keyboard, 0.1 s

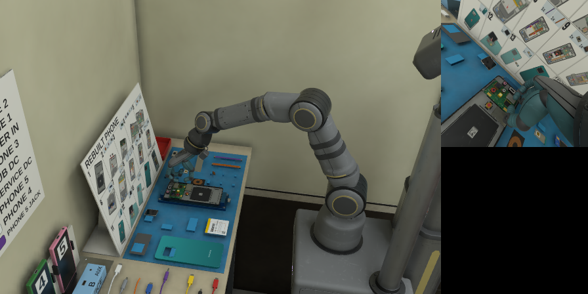R -95 885 1084, 14 98 -15, -98 16 11, 7, tips 14 26 90, 15 53 92, 5 37 62. Base. Camera 928, 2 57 82, 100 -3 0

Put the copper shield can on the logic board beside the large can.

> d4 w4 k1 e3 j1 x1
